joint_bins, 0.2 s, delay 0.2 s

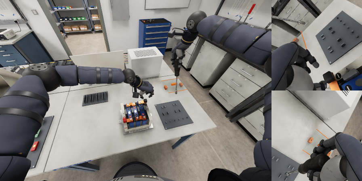R joints 107 40 -99 72 93 -84 20, 617 -281 349, -38 -13 -92, 91 14 -40, 23, tips 15 27 124, 24 64 125, 6 65 125, -10 43 56, -22 42 51. L joints 91 15 -107 88 93 -35 -12, 518 -94 181, 9 -1 -100, -14 99 -2, 18, tips 15 -24 124, 15 -70 125, 6 -43 74, -10 -40 66, -21 -39 60. Torso joints 865. Base. Camera 130 -6 675, 67 -3 -74, -5 -100 0

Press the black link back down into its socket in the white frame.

128 128 128 128 128 128 128 19 128 128 128 128 128 128 128 128 128 128 128 128 128 128 128 125 128 127 127 127 129 127 49 128 128 128 128 128 128 128 128 128 128 128 128 128 128 128 128 128 128 128
